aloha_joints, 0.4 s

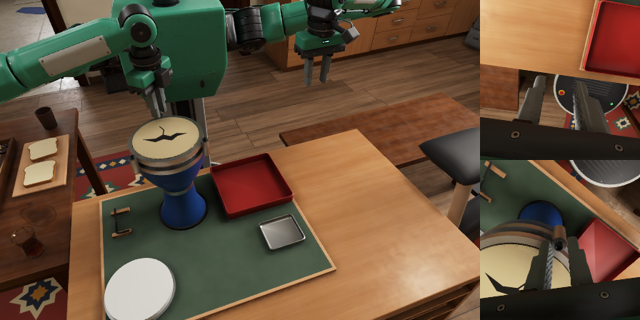R joints 102 29 -74 124 -69 101 -135, 392 -51 297, 0 0 -100, -80 61 0, 18. L joints 130 68 -101 122 -64 105 -121, 422 350 334, 0 1 -100, 7 -100 -1, 32. Torso joints 563. Base. Camera 1113 7 753, -72 14 -68, 23 97 -4
[2.266, 1.188, -1.767, 2.123, -1.122, 1.833, -2.107, 0.29, 1.778, 0.511, -1.296, 2.159, -1.208, 1.762, -2.352, 0.16, 0.563, 0.000, 0.000, 0.000]

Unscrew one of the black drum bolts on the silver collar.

[2.266, 1.187, -1.767, 2.122, -1.122, 1.833, -2.107, 0.29, 1.874, 0.531, -1.399, 2.156, -1.170, 1.678, -1.603, 0.16, 0.563, 0.000, 0.000, 0.000]
